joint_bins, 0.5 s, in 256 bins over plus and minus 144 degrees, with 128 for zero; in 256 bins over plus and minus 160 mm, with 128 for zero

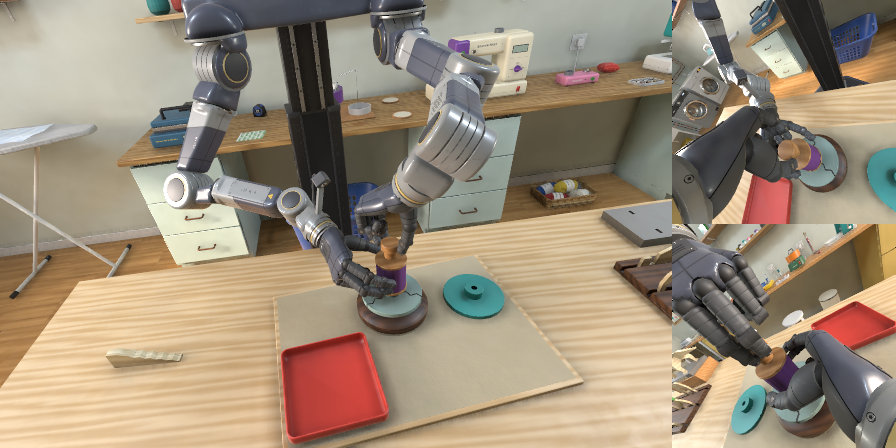R joints 52 33 -104 95 -29 -27 143, 530 26 106, 38 86 -34, 92 -40 0, 63, tips 15 8 124, 24 86 125, 6 86 125, -10 40 66, -22 39 59. L joints 0 82 -72 28 103 -111 -117, 531 30 172, 0 0 -100, 87 49 0, 29, tips 15 -23 124, 24 -66 126, 6 -67 126, -10 -41 66, -22 -39 60. Torso joints 593. Base. Camera 979 -119 542, -82 11 -57, 20 97 -11

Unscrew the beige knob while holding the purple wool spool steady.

128 128 128 128 128 128 128 93 128 132 128 128 122 128 128 122 128 128 128 128 128 128 128 128 128 128 128 128 128 128 25 132 96 113 126 143 122 127 142 120 128 128 124 129 128 125 128 128 128 128
